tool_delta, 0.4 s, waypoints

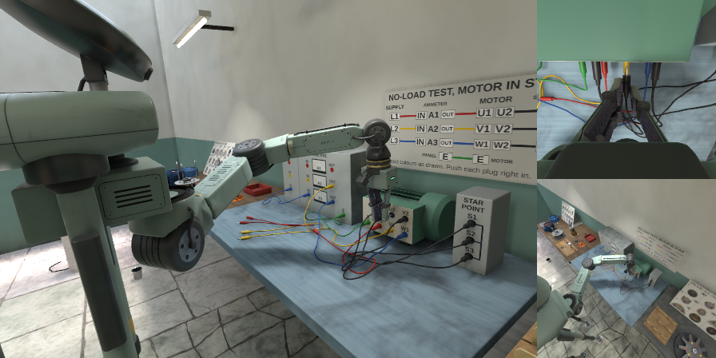R 308 318 784, 8 100 5, 52 0 -85, 11. Base. Camera 437, -2 23 97, 100 8 0

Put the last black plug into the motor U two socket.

R514499502500500500489 B500500500
